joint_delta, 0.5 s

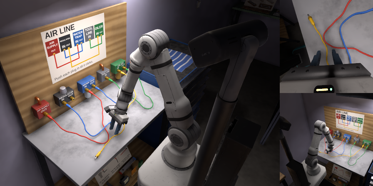R joints 5 26 136 53 25 -132, 437 41 56, 8 33 -94, 97 -22 0, 38. Torso joints 590. Base. Camera -149 662 975, 45 -65 -61, -80 -60 5

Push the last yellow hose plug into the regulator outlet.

R463499496484507505500 B500500500
